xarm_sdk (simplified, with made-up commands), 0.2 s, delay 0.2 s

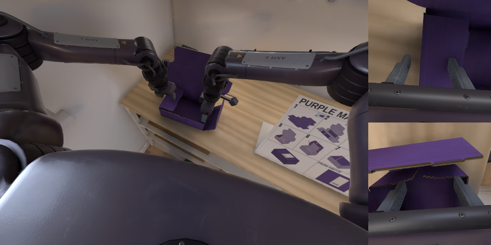R 476 0 86, 0 0 -100, -99 16 0, 80. L 517 214 97, 29 -4 -96, -12 -99 0, 62. Base. Camera 116 17 631, 45 12 -88, 26 -97 0
right.set_servo_cartesian([476.3, 0.1, 85.8, -179.9, 0.1, -99.1])
right.set_gripper_position(615)
left.set_servo_cartesian([517.4, 213.5, 97.1, 179.9, -17.0, -7.1])
left.set_gripper_position(479)
base.move(0.0, 0.0, 0.0)

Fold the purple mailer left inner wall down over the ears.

right.set_servo_cartesian([474.9, -0.3, 73.7, -179.0, 0.3, -99.3])
right.set_gripper_position(617)
left.set_servo_cartesian([536.8, 206.1, 56.6, 179.8, -29.3, -7.1])
left.set_gripper_position(172)
